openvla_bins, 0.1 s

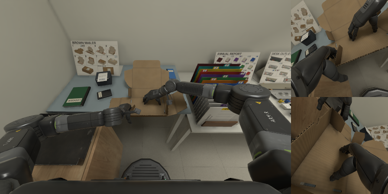R 51 47 717, -1 56 83, -99 -9 5, 96, tips 15 -10 124, 21 103 125, 5 103 125, -13 104 121, -28 103 103. L -97 117 617, 19 61 77, 11 76 -64, 79, tips 15 0 124, 20 -94 125, 4 -94 125, -12 -95 121, -28 -96 107. Base. Head 0 49. Camera 587, 0 -66 -75

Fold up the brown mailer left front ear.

128 128 128 128 128 128 255 128 128 128 128 128 128 128 128 128 128 128 128 128 128 128 135 134 126 123 129 128 210 128 128 128 128 128 128 128 128 128 128 128 128 128 128 128 128 128 128 128 128
